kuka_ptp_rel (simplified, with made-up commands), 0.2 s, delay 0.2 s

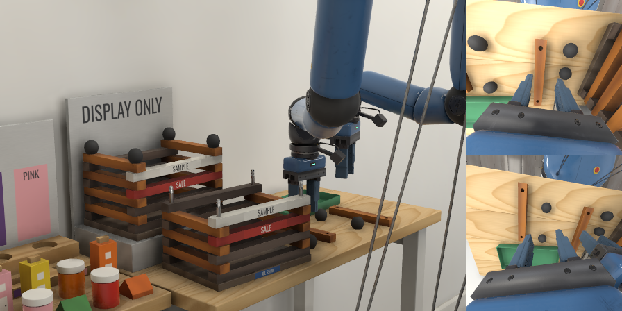R joints 4 -7 109 0 -102 -23, 390 -237 936, 0 0 -100, -32 95 0, 46. L joints -44 17 68 0 -86 38, 406 -96 869, 0 1 -100, 11 99 1, 46. Torso joints 830. Base. Camera -595 1233 1323, 66 -72 -19, -74 -68 -1

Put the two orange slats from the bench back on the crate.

R: PTP_REL {A1 4.20, A2 0.45, A3 -5.07, A4 0.14, A5 4.69, A6 2.52}
L: PTP_REL {A1 -0.18, A2 0.32, A3 -0.89, A4 -0.12, A5 0.59, A6 0.83}
